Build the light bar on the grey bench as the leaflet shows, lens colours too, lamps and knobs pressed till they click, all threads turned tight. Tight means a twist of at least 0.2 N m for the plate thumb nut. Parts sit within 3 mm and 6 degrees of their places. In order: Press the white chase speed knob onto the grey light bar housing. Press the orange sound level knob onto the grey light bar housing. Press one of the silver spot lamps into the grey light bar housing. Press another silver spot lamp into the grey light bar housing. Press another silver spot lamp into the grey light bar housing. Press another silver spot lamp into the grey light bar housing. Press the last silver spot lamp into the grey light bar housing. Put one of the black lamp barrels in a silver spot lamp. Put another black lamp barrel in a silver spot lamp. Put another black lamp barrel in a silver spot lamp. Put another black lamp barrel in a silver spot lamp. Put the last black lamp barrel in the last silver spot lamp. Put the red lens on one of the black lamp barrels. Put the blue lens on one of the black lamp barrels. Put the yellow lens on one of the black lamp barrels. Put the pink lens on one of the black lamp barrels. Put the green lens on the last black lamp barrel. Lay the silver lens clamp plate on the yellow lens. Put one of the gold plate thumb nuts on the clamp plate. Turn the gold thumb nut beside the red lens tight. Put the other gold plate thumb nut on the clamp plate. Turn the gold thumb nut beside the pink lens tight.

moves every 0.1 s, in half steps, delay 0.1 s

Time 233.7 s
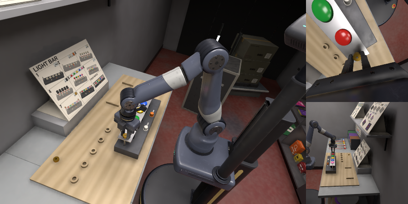C539 R495666380500600500577500436024e560556392

R502500501500562500507
R502500501500522500500
hold
R502498501500492500500
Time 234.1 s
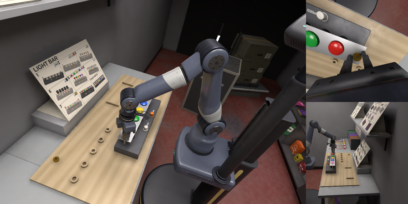C539 R495666380500600499537499407031e560556392

R501498503500454500500
R501498503500412500500
R502498501500392500500
R500498500500390500500
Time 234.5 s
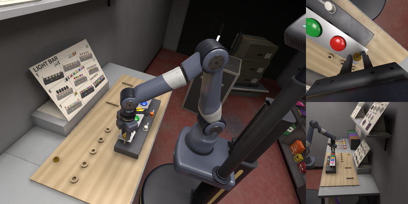C539 R495666380501600500566500425031e560556392

R501498503498390499500
R501500503498388499500
R502500501500390500500
R502500501500390500500
